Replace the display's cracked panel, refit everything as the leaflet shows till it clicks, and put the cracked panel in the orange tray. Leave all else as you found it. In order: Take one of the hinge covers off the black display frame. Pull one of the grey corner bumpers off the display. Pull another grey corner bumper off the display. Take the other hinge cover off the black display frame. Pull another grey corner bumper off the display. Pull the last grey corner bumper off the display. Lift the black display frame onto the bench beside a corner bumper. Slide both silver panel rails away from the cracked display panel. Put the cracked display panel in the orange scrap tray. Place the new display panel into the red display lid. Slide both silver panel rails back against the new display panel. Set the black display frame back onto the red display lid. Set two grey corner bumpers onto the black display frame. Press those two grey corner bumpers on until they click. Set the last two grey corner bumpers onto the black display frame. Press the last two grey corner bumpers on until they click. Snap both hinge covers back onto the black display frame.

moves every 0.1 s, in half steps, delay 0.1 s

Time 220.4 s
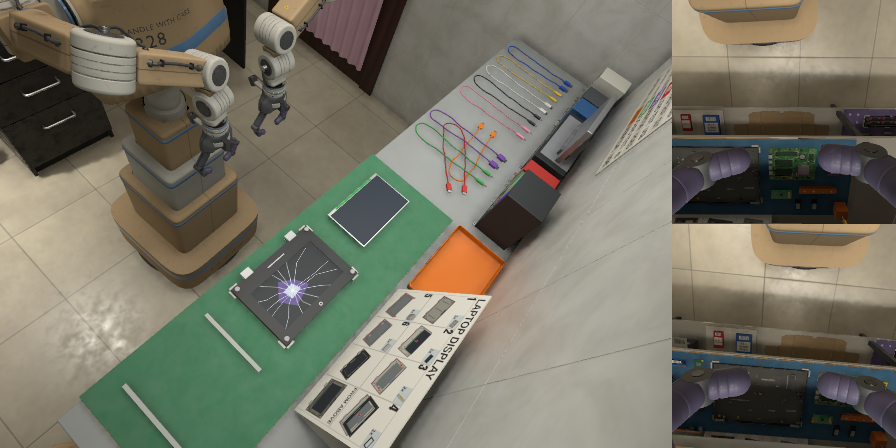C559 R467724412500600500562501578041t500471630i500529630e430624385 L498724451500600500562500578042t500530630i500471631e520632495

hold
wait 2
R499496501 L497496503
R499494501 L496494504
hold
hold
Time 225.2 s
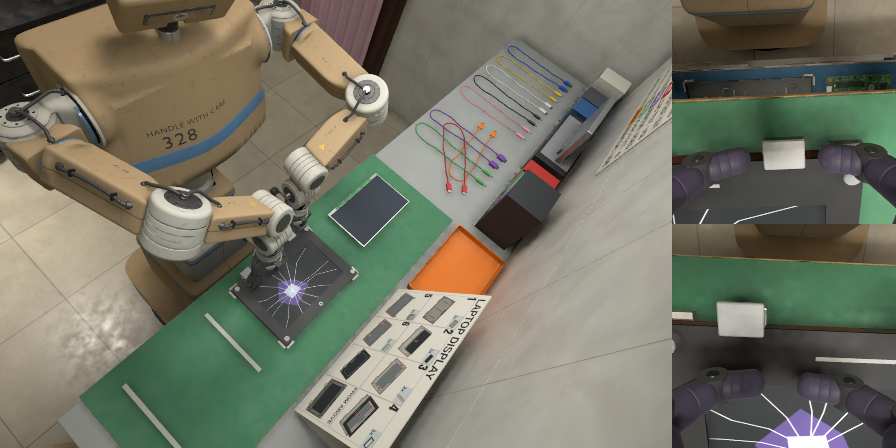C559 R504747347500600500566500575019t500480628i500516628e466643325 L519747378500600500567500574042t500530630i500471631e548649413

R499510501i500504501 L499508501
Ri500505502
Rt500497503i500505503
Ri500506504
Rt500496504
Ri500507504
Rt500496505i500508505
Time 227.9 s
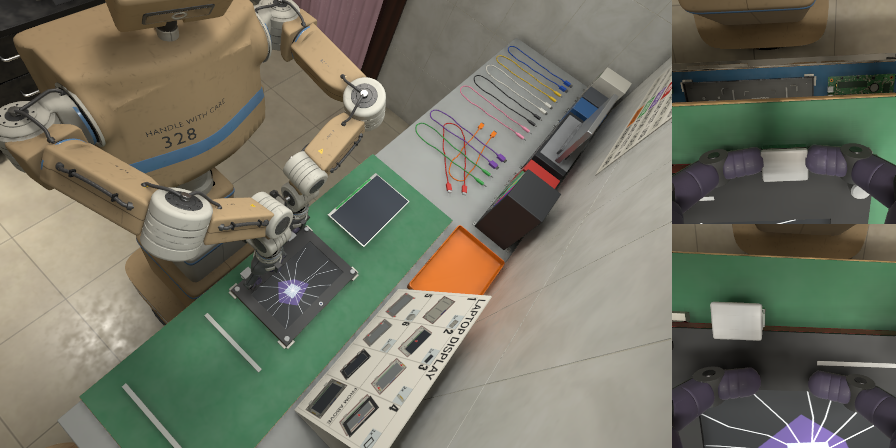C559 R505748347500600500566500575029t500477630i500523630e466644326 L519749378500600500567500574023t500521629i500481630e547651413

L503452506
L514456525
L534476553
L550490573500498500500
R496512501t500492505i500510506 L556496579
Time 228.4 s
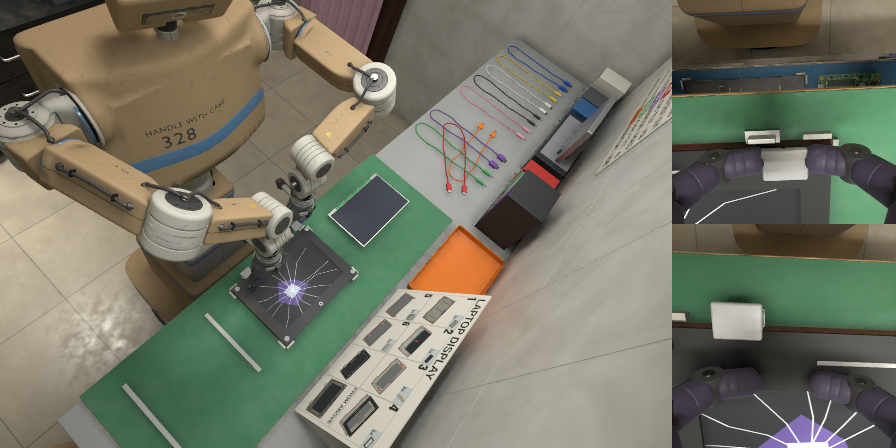C559 R505748347500600500566500575030t500477630i500524630e466644326 L525740386500600499567500574023t500521629i500481630e556643423

L548506570
Ri500509506 L534522553e526506547
Ri500509505 L521532535e512518525
Rt500493504 L508534515
Ri500509505 L500530503501500499500
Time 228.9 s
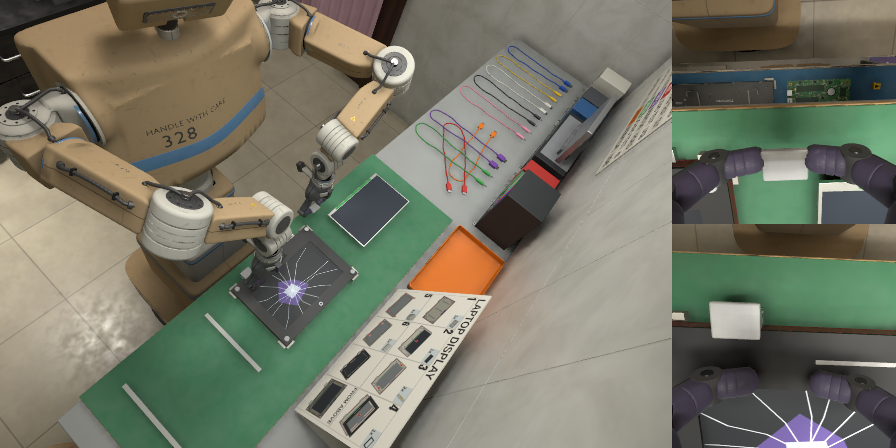C559 R505748347500600500566500575031t500476631i500524631e466644326 L535745400500600499566501575023t500521629i500481630e563645435

L499522499
Rt500494504 L496514498
hold
L497500500
Ri500508505
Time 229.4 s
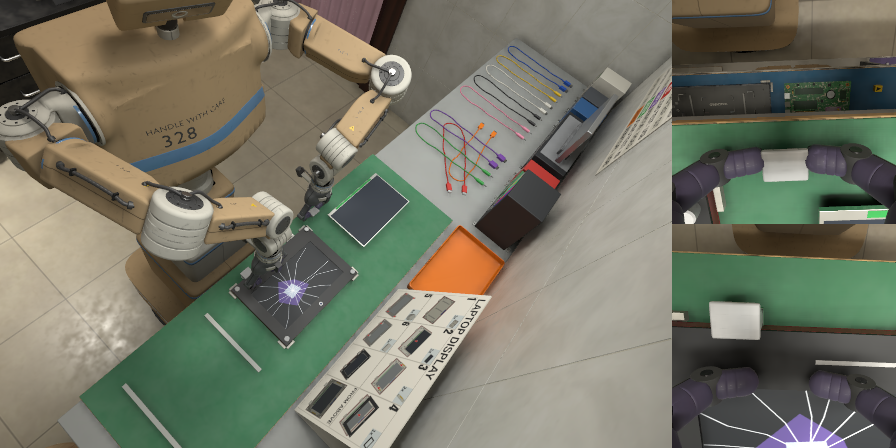C559 R505748347500600500566500575031t500476631i500524631e466644326 L535750400500600500566500575024t500521629i500481630e562650434

hold
Lt500495498i500509496
Rt500495504 Lt500499500i500501500
Lt500502500i500498500
Rt500495503 Lt500504500i500496500
Ri500508504
L497496500
L497484500i500498500
Rt500496503 L497464500
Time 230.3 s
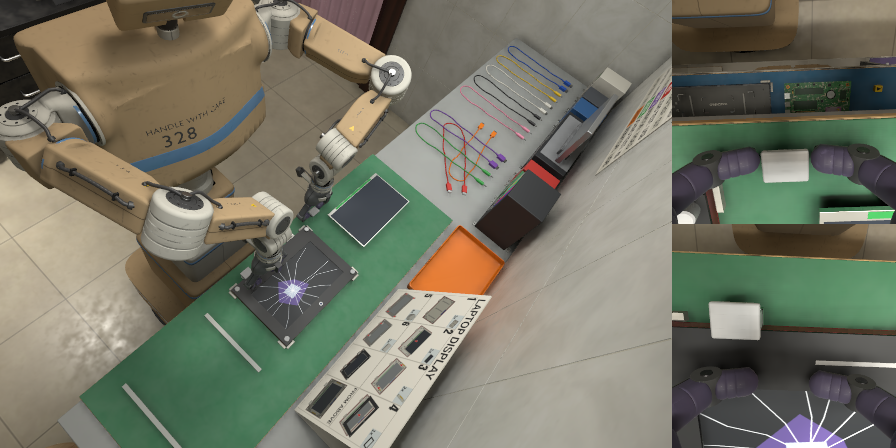C559 R505748347500600500566500575031t500476630i500524630e466644326 L535750400500600500566500575031t500525629i500477630e562650434

Rt500500501i500499501 L495454486
Rt500503499i500494498 L489456461
Rt500506497i500489496 L482468438t500500501
Rt500506498i500489496 L475486422
Ri500494499 L478504431
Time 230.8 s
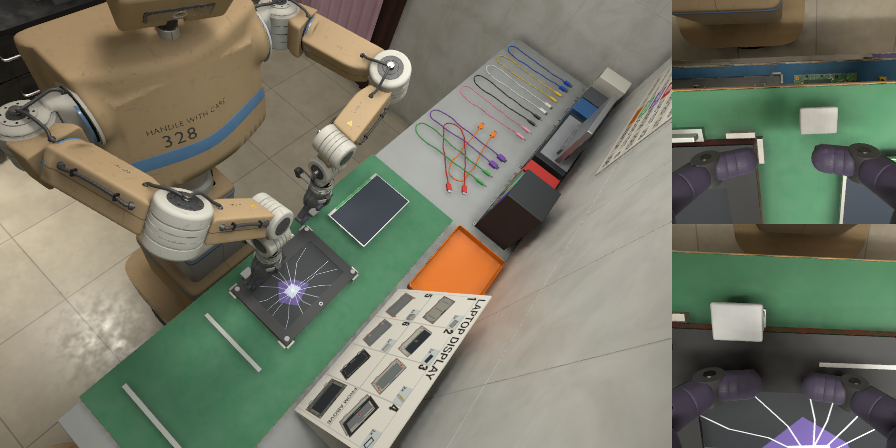C559 R505749346500600500566500575020t500480627i500517627e466645326 L533741391500600500566500575033t500525630i500476630e560644429

Rt500501502i500501501 L488522463
Rt500498503i500504503 L496528490e491514484
Rt500497503i500506503 L499524501e496512493
Rt500496504i500506504 L499514501
Ri500506503
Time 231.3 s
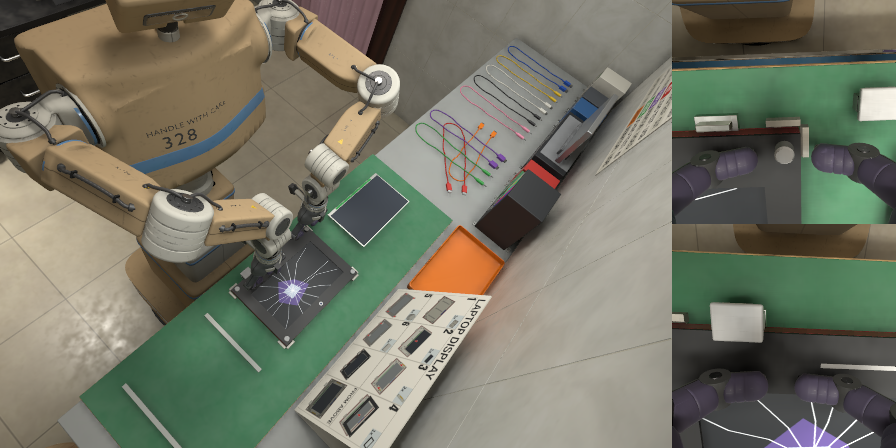C559 R505749346500600500566500575016t500482626i500515626e466645326 L531747383500600500566500575033t500525630i500476630e554647421

Rt500496503i500506503
Rt500496503i500506503
hold
hold
Rt500496503i500505503
L496498501
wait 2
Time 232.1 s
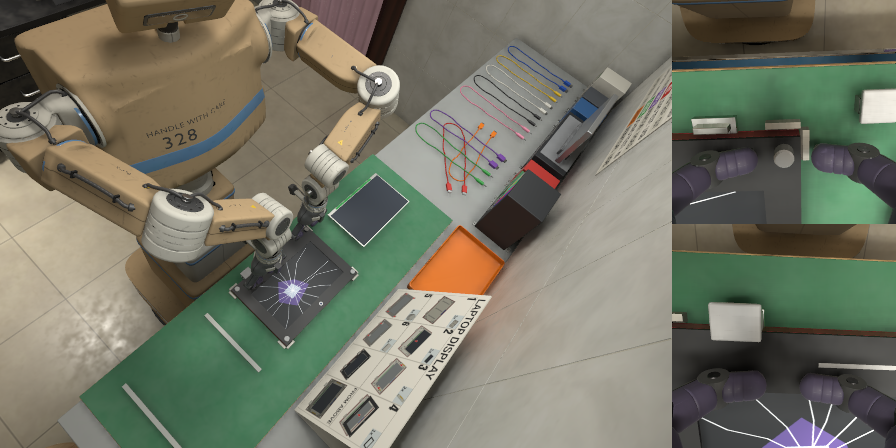C559 R505749347500600500566500575020t500481627i500517627e466645326 L531747383500600500566500575033t500525630i500476630e554648421

hold
Lt500495500i500505500
hold
Lt500495500
Lt500497500i500505500
Li500505500
Lt500498499i500505500
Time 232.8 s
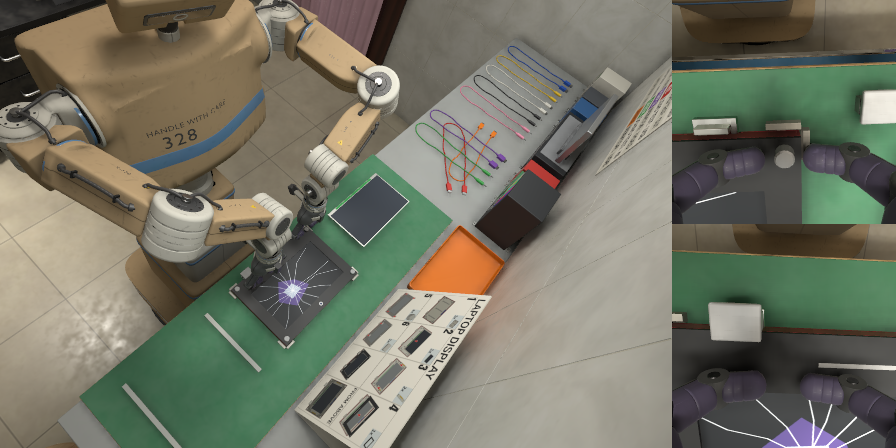C559 R505749347500600500566500575020t500481627i500517627e466645326 L531747383500600500566500575022t500520630i500481630e554648421

Lt500497500i500505500
Lt500496500i500505500
Lt500496500i500505500
Lt500496500i500500501
Lt500496500i500499500
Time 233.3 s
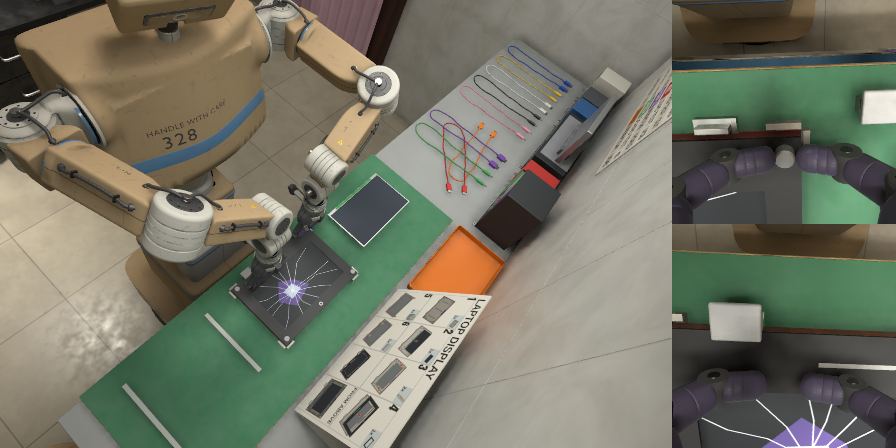C559 R505749347500600500566500575020t500481627i500517627e466645326 L531747383500600500566500575011t500515630i500487631e554648421

Lt500498498i500506497
Lt500493494i500516490
Lt500487490i500524483
L497494500t500486490i500524482
L499484501t500485490i500525482
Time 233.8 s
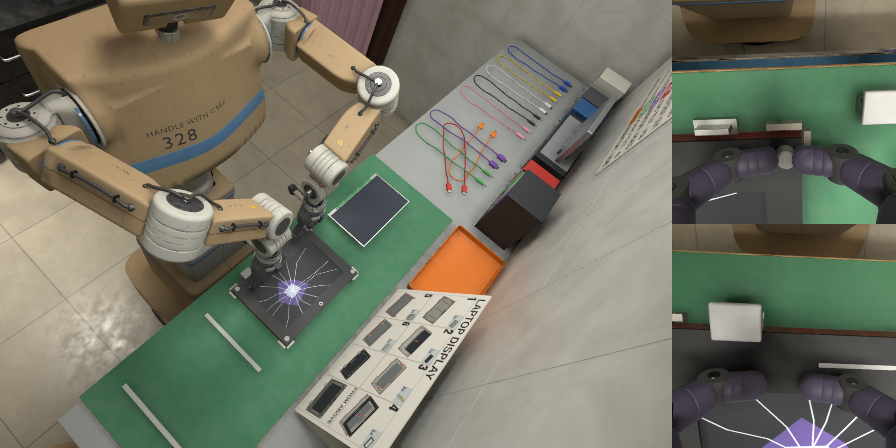C559 R505749346500600500566500575020t500481627i500518627e466645326 L530747383500600500566500575007t500513629i500489630e554648421

L503472506
L511460517
L522466539
L538480565
L549494580
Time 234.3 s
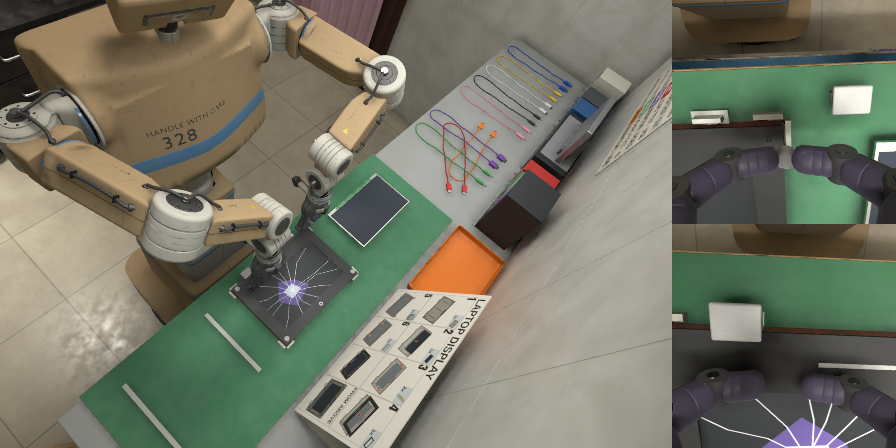C559 R505748347500600500566500575021t500480627i500518627e466645326 L533741387501600500566500575007t500513629i500489630e557643426

L551498583
L551498586e534494591
L550498584e526492590
L545506576e516500577
L538518563
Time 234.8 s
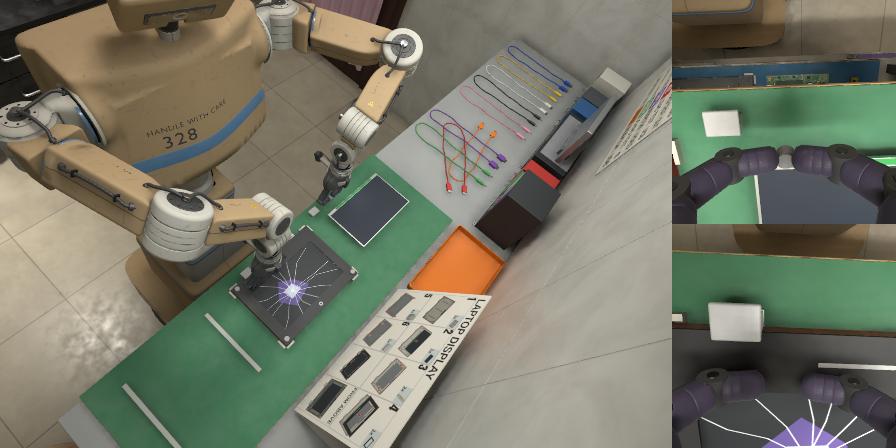C559 R505749347500600500566500575021t500480627i500518627e466645326 L547740410500600499566500575007t500513629i500489630e567641450

L524528541
L506532516
L499530501
L499524499
L497514500500500500500
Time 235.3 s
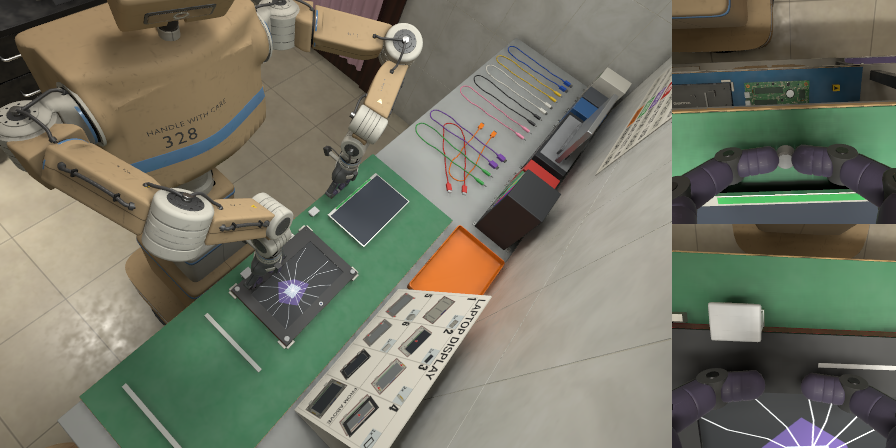C559 R505748347500600500566500575021t500480627i500518627e466645326 L553748419500600500566500575007t500513629i500489630e569646459

hold
hold
hold
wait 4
Rt500496503i500505503 Lt500492496i500514492
R494508500t500495503i500506503 L496498498t500501500i500501500
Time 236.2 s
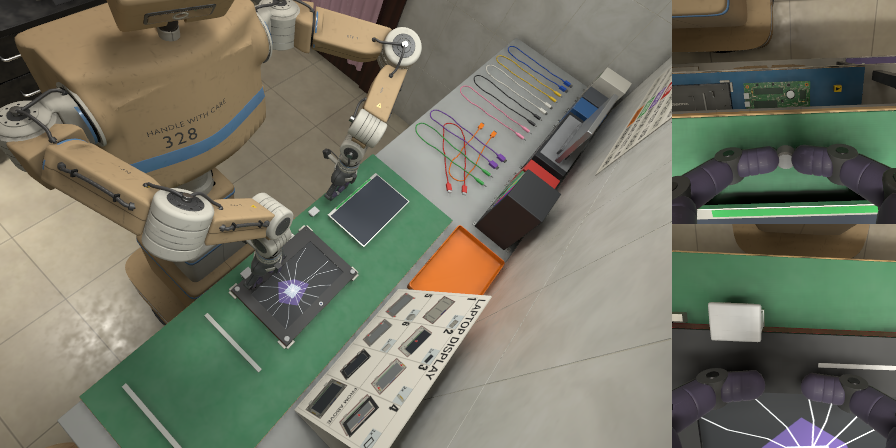C559 R505749347500600500566500575021t500480627i500518627e466645326 L553750419500600500566500575007t500513629i500489630e569648459

Rt500494503i500507503 Lt500502500i500498500e500514503
R494506500t500493503i500508503 L497496500t500504500i500496500
R496504501t500493504i500509504 Lt500508501i500491499
R494500500t500492504i500509504 L497490500t500508500i500491499
R494488500t500493505i500509505 L497472500t500503500i500494500
